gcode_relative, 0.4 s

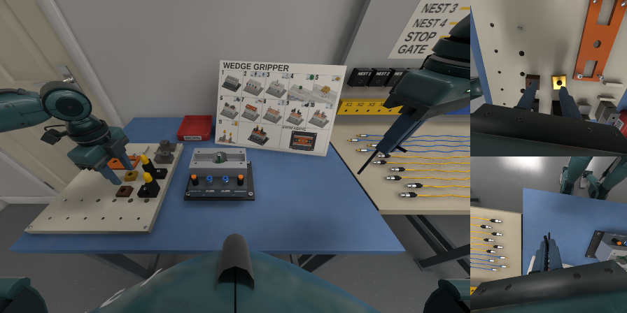R 332 -275 1069, 3 1 -100, -36 93 0, 4. L 400 316 912, 1 0 -100, 99 -14 1, 43. Base. Head 0 43. Camera 112 0 1245, 73 0 -68, 0 -100 0

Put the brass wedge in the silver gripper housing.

T1 G91 G1 X0.0 Y0.0 Z0.0 A0.0 B0.0 C0.0 S0.0
T2 G91 G1 X15.0 Y2.5 Z-0.8 A0.3 B0.4 C-42.3 S42.7
